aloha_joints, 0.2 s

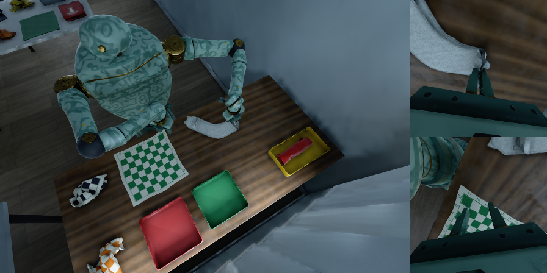R joints 108 3 -108 119 -117 84 -43, 309 31 98, -1 0 -100, 71 70 0, 44. L joints 79 75 -84 114 104 -101 72, 428 404 67, 0 13 -99, -1 99 13, 6. Torso joints 256. Base. Camera 814 -3 1005, -37 21 -91, 50 87 0
[1.382, 1.302, -1.462, 1.983, 1.811, -1.756, 1.265, 0.06, 1.880, 0.046, -1.890, 2.073, -2.036, 1.462, -0.757, 0.40, 0.256, 0.000, 0.000, 0.000]

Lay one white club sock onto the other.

[1.398, 1.236, -1.505, 2.015, 1.762, -1.895, 1.437, 0.05, 1.880, 0.046, -1.890, 2.073, -2.036, 1.462, -0.757, 0.39, 0.256, 0.000, 0.000, 0.000]
